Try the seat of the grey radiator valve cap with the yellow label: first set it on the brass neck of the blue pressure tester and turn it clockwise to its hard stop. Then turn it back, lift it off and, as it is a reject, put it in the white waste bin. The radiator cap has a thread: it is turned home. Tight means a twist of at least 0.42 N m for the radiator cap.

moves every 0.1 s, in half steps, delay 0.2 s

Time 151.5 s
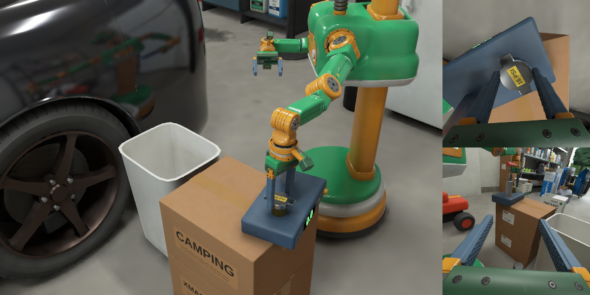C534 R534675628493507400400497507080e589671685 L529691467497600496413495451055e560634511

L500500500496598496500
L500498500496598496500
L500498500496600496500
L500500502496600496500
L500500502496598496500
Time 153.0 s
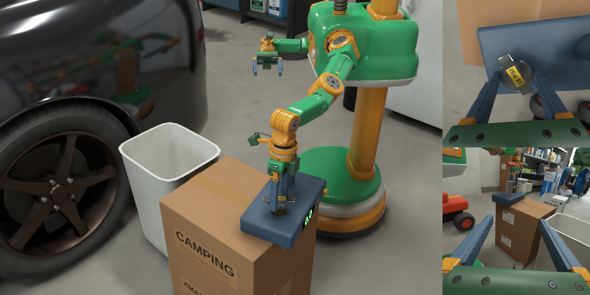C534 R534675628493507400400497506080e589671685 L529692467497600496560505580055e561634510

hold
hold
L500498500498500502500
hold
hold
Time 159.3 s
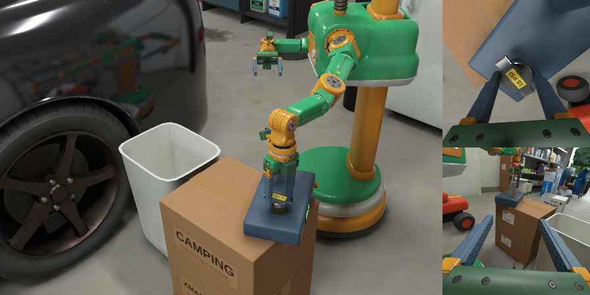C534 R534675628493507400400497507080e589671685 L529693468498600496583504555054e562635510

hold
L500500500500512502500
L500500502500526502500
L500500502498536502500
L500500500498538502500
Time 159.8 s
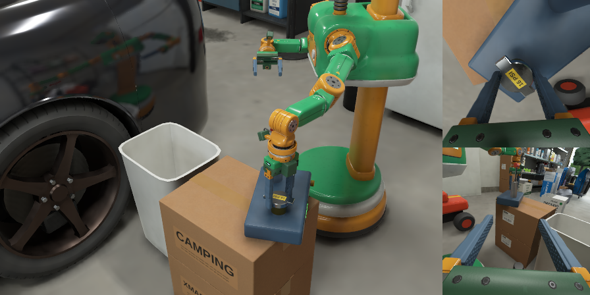C534 R534675628493507400400497507080e589671685 L529693468498600497585504552054e562634510

L500502498498536502500
L500504498498532502500
L500512496498520502500
L498520496498502502500
L496522496498470500500
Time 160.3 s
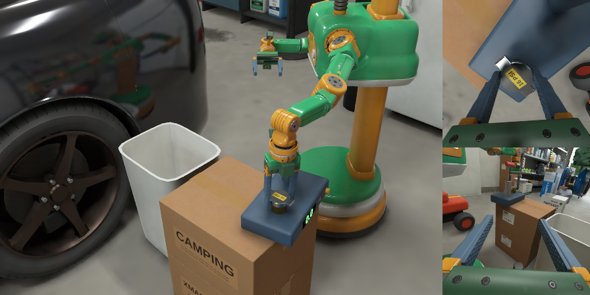C534 R534675628493507400400497507080e589671685 L529693469497600498596504527054e563634509

L496522496500440500500
L496518496502430502500
L496516496502434504500
L496512496500458504500
hold
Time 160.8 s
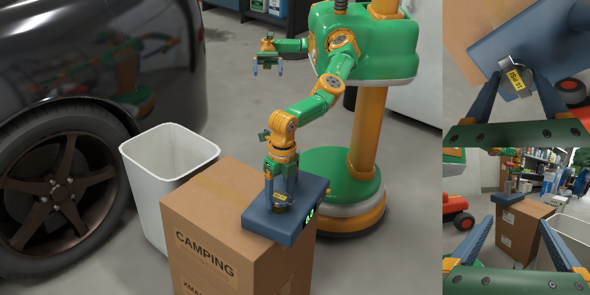C534 R534675628493506400400497507080e589671685 L529694469499600496580503560056e562635510

hold
L496508496500470502500
L496508496500444502500
L498508496500432502500
L500506496500436500514
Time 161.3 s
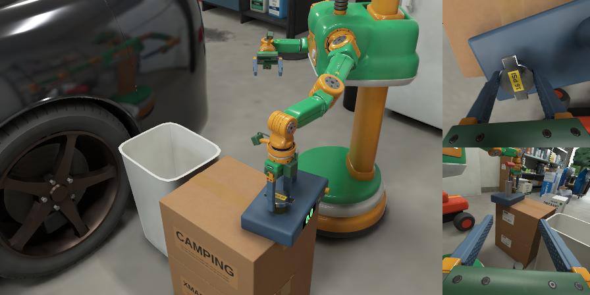C534 R534675628493507400400497507080e589671685 L529695469500600496558504581054e561635511

L500502498500460500500
L500496502500490502500
L504486502500514504500
L506484500502534504500
L502490500502564502500
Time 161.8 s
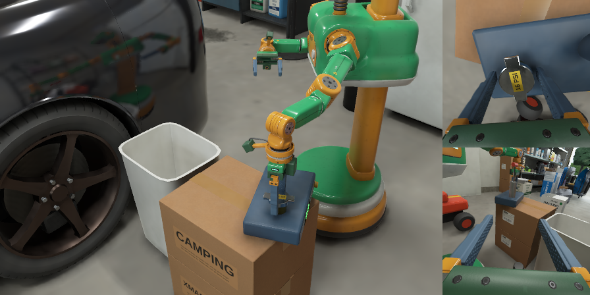C534 R534675628493507400400497506080e589671685 L529694468500600496535504594068e560635511

L500496502500582500500
L502498502500556498500
L502500502500520500500
hold
hold
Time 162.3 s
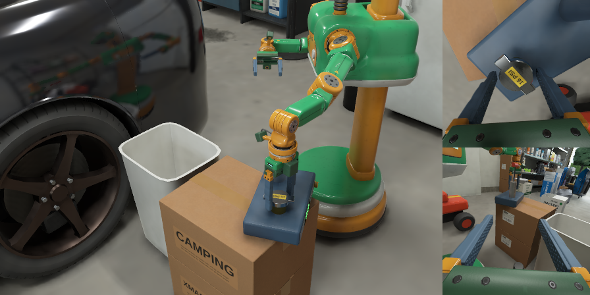C534 R534675628493507400400497507080e589671685 L529693468498600498576502565068e561634511

L502498502500514500500
L500496502498528500460
L500498502498524500460
L500500502500516500460
L500500502500508500490
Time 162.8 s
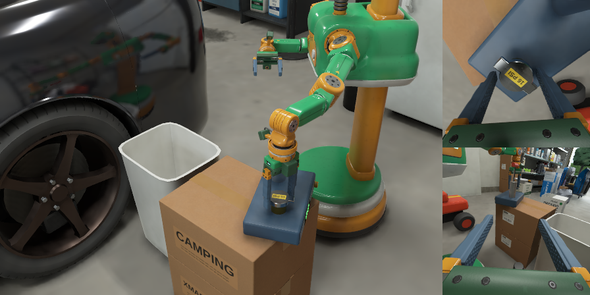C534 R534675628493507400400497507080e589671685 L529692468498600498585503553055e562634510

L500500502500504500490
L502506502500502500490
L502510502500500500500
L502512500500486500500
L500514498500472500500
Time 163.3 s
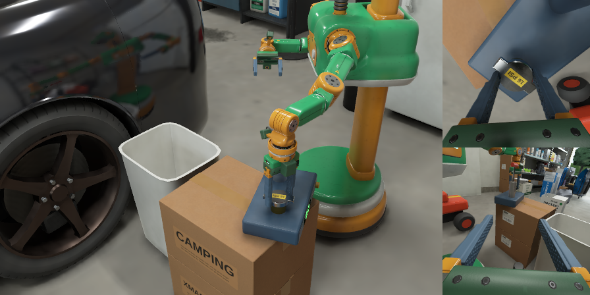C534 R534675628493507400400497507080e589671685 L529693469498600498586503551055e561634510

L500512498500464500500
L500510498500460500500
L500508498500460500500
L500506498500462502500
L500506498500474502500
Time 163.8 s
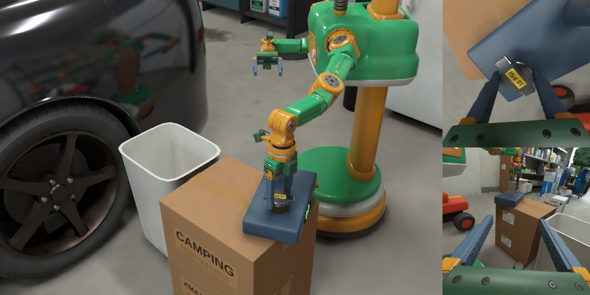C534 R534675628493507400400497507080e589671685 L529693469499600497571503571054e561634510

hold
hold
L500506498500480502500
L500506498500462502500
L500506498500446502500
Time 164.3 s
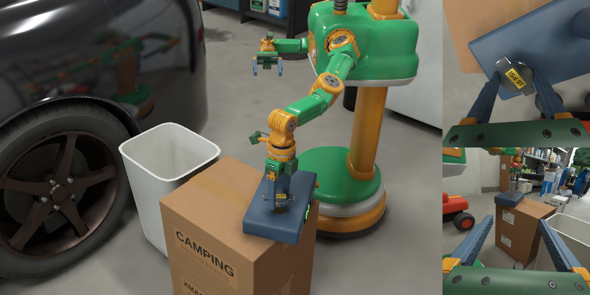C534 R534675628493507400400497507080e589671685 L529693469499600497556503583054e561634510

L500506498502430504500
L500504498502412504500
L500504498502400504500
L498502498502394504500
L498500498504394504500
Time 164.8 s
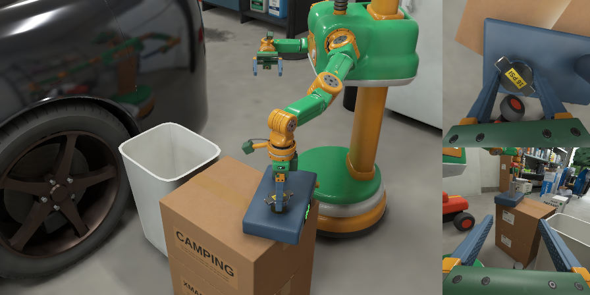C534 R534675628493507400400497507080e589671685 L529693469499600497498503600054e561634511

L500500500504394504500
L500498500504392504500
L500498502504394504500
L500498502502396504500
L502498502502396504500
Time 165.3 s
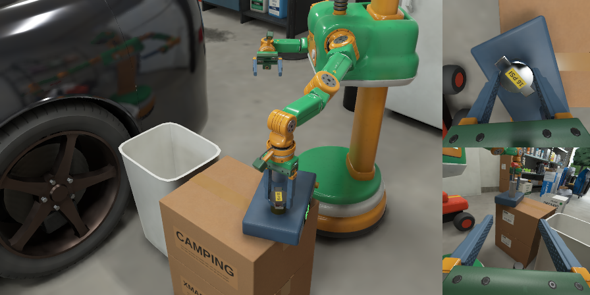C534 R534675628493507400400497507080e589671685 L529693468500600498414501551054e559633511

L502498502502394506500
L502498500502394506500
L500496500502396506500
L500496500502396506500
L500496500500394506500
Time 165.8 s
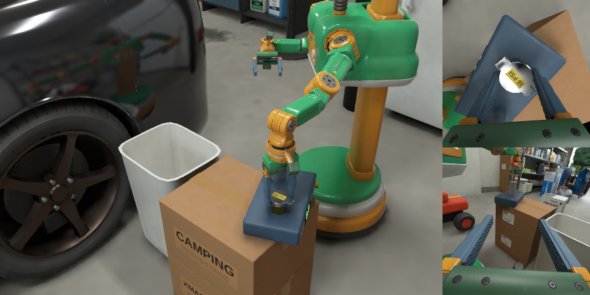C534 R534675628493507400400497507080e589671685 L529693469500600498411499455054e559633511

L500496500500394504500
Re500498500 L500496500500396504500e500508502
L500496500500396504500
L500494502502396504500
L500494502502406504500
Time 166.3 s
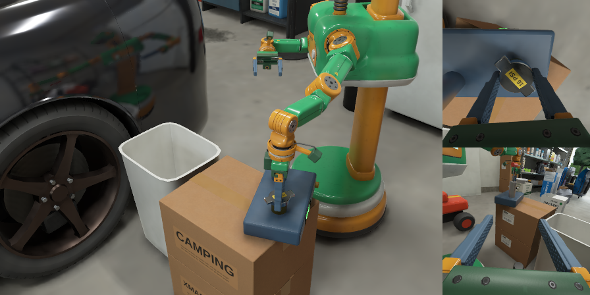C534 R534675628493507400400497507080e589671685 L530693469499600499489499401054e560634511

L502494504502418504500
L502494504502434502500
L502494504502450502500e492500504
L502490502502472502500
L502484500
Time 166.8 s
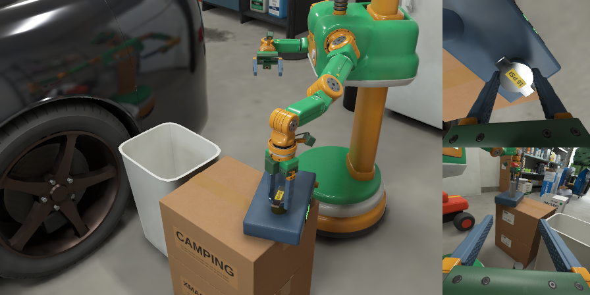C534 R534675628493507400400497507080e589670685 L529692469498600498562500421054e561635511

L502486502
hold
hold
hold
hold
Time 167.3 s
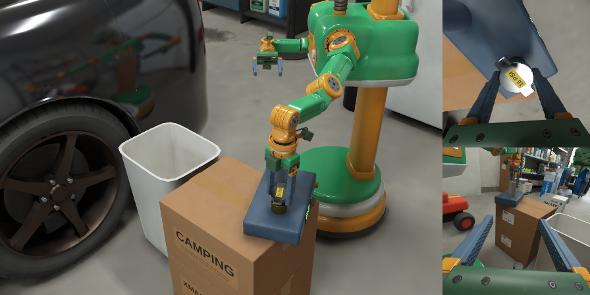C534 R534675628493507400400497507080e589671686 L529690469498600499568501426054e560634511

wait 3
L498486504498502500500e496504500
L492472506498506502500e498502502
L480464510496516504500
L464460517496528508500
L451462527494534510500
L439464535494534510500
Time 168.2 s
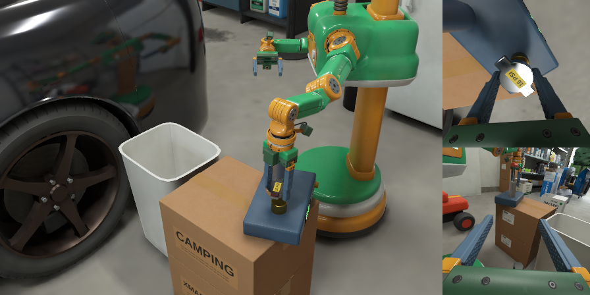C534 R534675628493507400400497507080e589671686 L527685470496600497563500422054e560634511

L431468545494534512500
L421472556492534512500
L417484564492534512500
L415494570494532512500
L417506574494530512500
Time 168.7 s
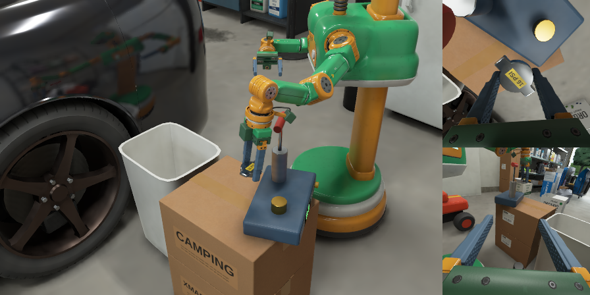C534 R534675628493507400400497507080e589671686 L506675482485599493532498405054e553635515

L419516576494528512500
L424524579496526512500
L428530581496524512500
L432534581496522512500
L436536583496522512500
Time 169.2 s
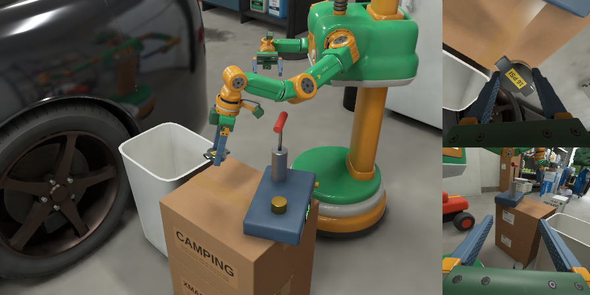C534 R534675628493507400400497507080e589671686 L486678500475596493508494400054e545638522

L440538585496522512500
L444542587494522514500
L448546587492522514500
L452550587494524516500
L460558585494524516500
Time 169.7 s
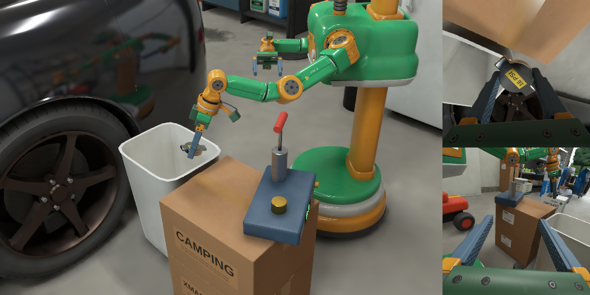C534 R534675628493507400400497507080e589671686 L466690525462592493485487402054e538646535

L470566583492522516500
L478574578492522516500
L485578570492524514500
L495572556492520512500
L503562544492516512500
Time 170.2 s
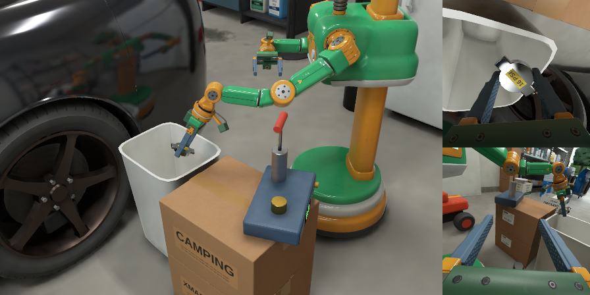C534 R534675628493507400400497507080e589671686 L456705545449586495468476408054e538653544

L507548530494512508500
L508534518498508504500
L506518508500504502500
L504504502
hold
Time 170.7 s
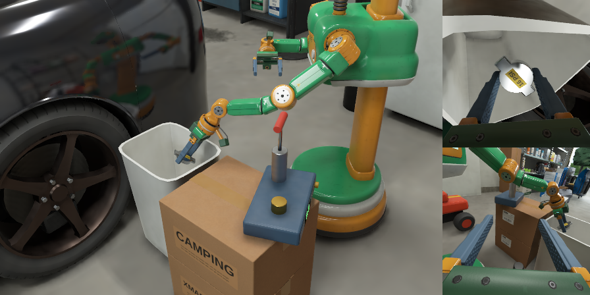C534 R534675628493507400400497507080e589671686 L456721556442581498458467415054e540660551

hold
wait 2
L502498498
L502500496
hold
hold
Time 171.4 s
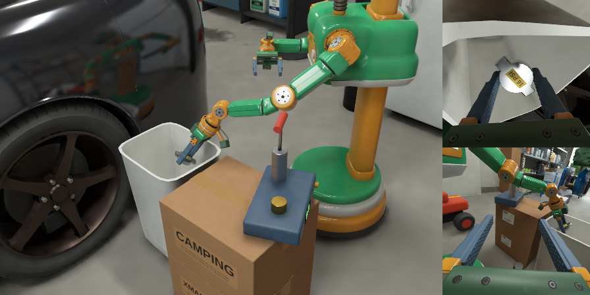C534 R534675628493507400400497507080e589671686 L456721556442581498458467416054e540660550

L502498500
hold
L502498500500500500526
hold
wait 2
L502488492500498500500
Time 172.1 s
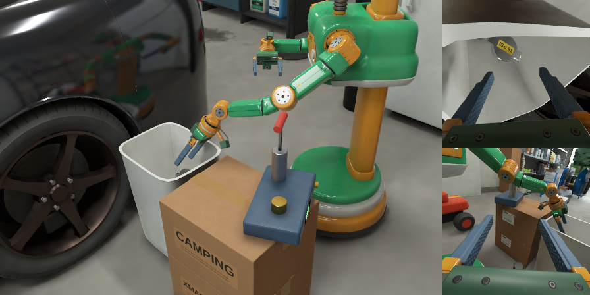C534 R534675628493507400400497507080e589671686 L456721556442581498458467416080e540660550

L502468482504494496500
L503446468508488492500
L505428450510482490500
L507428446508480490500
L507444454506484490500
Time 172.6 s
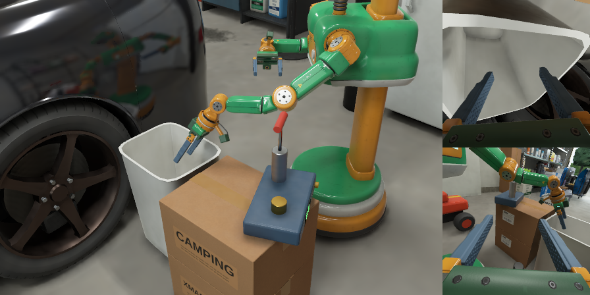C534 R534675628493507400400497506080e589671686 L457710549446584497464474411080e540657545

L505466470504490494500
L504486488
hold
L502498500500500500500
hold
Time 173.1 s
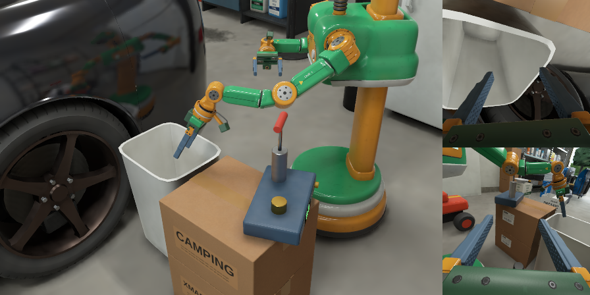C534 R534675628493507400400497507080e589671686 L458702542450587496470479407080e538653542

L502500500
hold
hold
hold
hold
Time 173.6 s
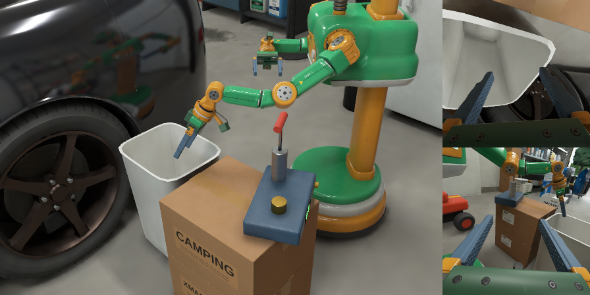C534 R534675628493507400400497507080e589671686 L458702542451587496470479407080e538653542

hold
hold
hold
hold
hold
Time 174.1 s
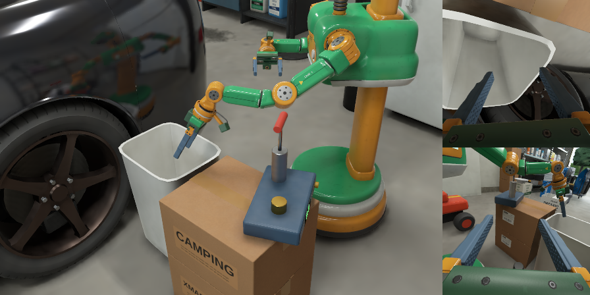C534 R534675628493507400400497507080e589671686 L458702542451587496470479407080e538653542

done
